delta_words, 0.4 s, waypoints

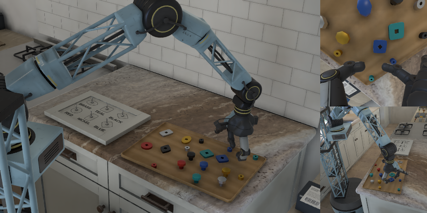R 305 949 1428, -2 100 7, -23 -7 97, 41, tips 0 -34 157, 30 125 157, 0 31 160, -30 125 157. Camera 1913, 1 47 88, 100 -2 0

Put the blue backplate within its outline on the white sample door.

R left 48 up 1 away 8 tipaway 1 ccw 7 open 1t500500500i500500500m500500500r500500500
